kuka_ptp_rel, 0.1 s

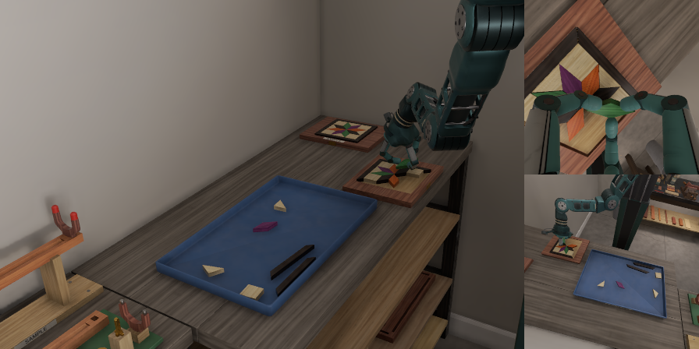R joints 56 28 69 26 -75 99, 379 -432 53, -8 -32 -95, -95 -27 17, 30, tips 0 -24 137, 19 11 136, -20 12 137. Torso joints 789. Base. Camera -191 1090 791, 53 -73 -43, -82 -57 -5

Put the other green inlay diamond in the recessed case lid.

PTP_REL {A1 0.97, A2 0.16, A3 -0.71, A4 1.38, A5 1.13, A6 5.66}
GRIP(26.1)
